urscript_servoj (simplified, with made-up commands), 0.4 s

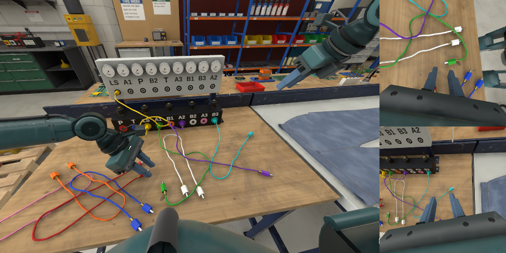R joints 116 78 -83 107 96 -89 16, 459 -372 301, 51 13 -85, 25 -97 1, 32. L joints 102 50 -110 119 112 -53 -44, 367 86 76, -10 -50 -86, -97 22 -1, 26. Torso joints 332. Base. Camera 114 -12 451, 77 -11 -63, -15 -99 0
right: servoj([2.0197, 1.3540, -1.4412, 1.8652, 1.6730, -1.5490, 0.2869])
right: rq_move(180)
left: servoj([1.7722, 0.8690, -1.9171, 2.0833, 1.9547, -0.9174, -0.7702])
left: rq_move(195)
set_torso([0.332])
set_base([0.000, 0.000, 0.0000])

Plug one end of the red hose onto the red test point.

right: servoj([2.0216, 1.3517, -1.4403, 1.8622, 1.6738, -1.5524, 0.2869])
left: servoj([1.8088, 1.0488, -1.9791, 2.1640, 1.7206, -0.7230, -0.2708])
set_torso([0.331])
